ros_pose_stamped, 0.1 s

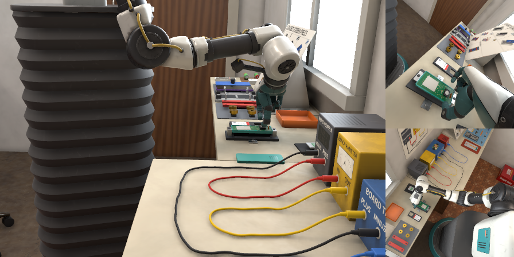R 426 -210 825, 0 0 -100, 27 96 0, 36, tips 15 12 114, 15 81 115, 6 44 74, -10 40 66, -21 39 59. Base. Camera -32 -1178 1144, 25 92 -31, 97 -25 2
pose: {position: {x: 0.4259, y: -0.2103, z: 0.8247}, orientation: {x: -0.134, y: -0.991, z: 0.000, w: 0.001}}
gripper: {position: 0.0355}
thumb: {thumb_x: 0.0154, thumb_y: 0.0119, thumb_z: 0.1137}
index: {index_x: 0.0153, index_y: 0.0811, index_z: 0.1145}
middle: {middle_x: 0.0064, middle_y: 0.0438, middle_z: 0.0742}
ring: {ring_x: -0.0095, ring_y: 0.0400, ring_z: 0.0657}
little: {little_x: -0.0214, little_y: 0.0392, little_z: 0.0594}
base: {forward: 0.0000, left: 0.0000, turn_left: 0.000}

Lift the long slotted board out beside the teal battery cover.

pose: {position: {x: 0.4255, y: -0.2101, z: 0.8212}, orientation: {x: -0.139, y: -0.990, z: 0.000, w: 0.002}}
gripper: {position: 0.0211}
thumb: {thumb_x: 0.0162, thumb_y: 0.0217, thumb_z: 0.1069}
index: {index_x: 0.0163, index_y: 0.0711, index_z: 0.1076}
middle: {middle_x: 0.0064, middle_y: 0.0431, middle_z: 0.0735}
ring: {ring_x: -0.0096, ring_y: 0.0401, ring_z: 0.0653}
little: {little_x: -0.0207, little_y: 0.0390, little_z: 0.0585}
base: {forward: 0.0001, left: 0.0000, turn_left: 0.001}
